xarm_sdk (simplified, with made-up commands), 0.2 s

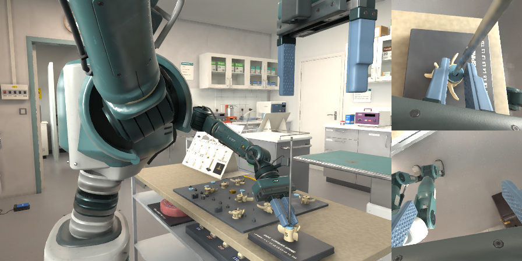R 257 -384 1256, 0 0 -100, 0 -100 0, 110. L 448 -88 922, 3 -71 -70, -100 -4 0, 20. Base. Camera -1 -672 1233, 31 95 -10, 95 -31 -1
right.set_servo_cartesian([256.8, -383.7, 1255.5, 180.0, 0.0, 0.0])
right.set_gripper_position(850)
left.set_servo_cartesian([448.1, -87.9, 921.6, -179.7, -45.4, -88.0])
left.set_gripper_position(154)
base.move(0.0, 0.0, 0.0)

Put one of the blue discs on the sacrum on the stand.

right.set_servo_cartesian([257.5, -383.9, 1255.5, 180.0, 0.0, 0.0])
left.set_servo_cartesian([447.6, -87.1, 918.8, -180.0, -45.0, -87.7])
left.set_gripper_position(134)
base.move(0.1, -0.1, 0.0)
